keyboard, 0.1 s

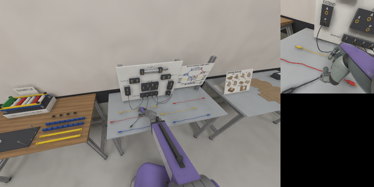R -17 828 546, -44 90 4, -10 -9 99, 11, tips 18 26 104, 17 69 105, 6 36 86, -8 32 78, -18 32 70. Base. Camera 920, 0 70 72, 100 0 0

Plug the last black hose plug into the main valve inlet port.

> a6 f3 s8 k1 q4
